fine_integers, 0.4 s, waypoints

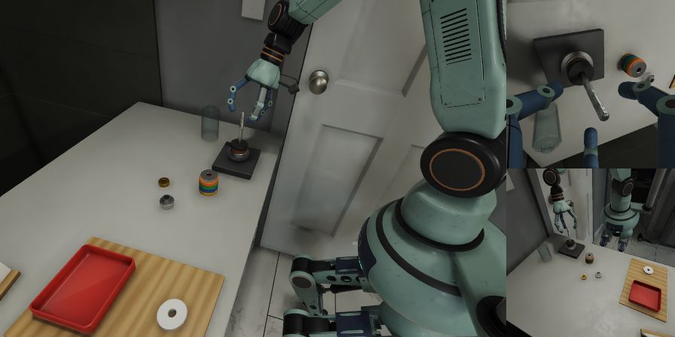R 416 -190 169, 22 30 -93, 55 75 37, 72, tips 0 -44 147, 38 22 146, -38 22 147. Base. Camera 282 487 521, 11 -78 -62, -96 -23 13
41591,-18959,16851,9300,28279,5427,7194,0,-4396,14665,3794,2228,14639,-3793,2221,14658,0,0,0

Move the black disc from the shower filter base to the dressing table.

41517,-18880,5540,9424,28259,5371,7151,0,-4372,14662,3765,2233,14640,-3864,2250,14655,-20,1,-1
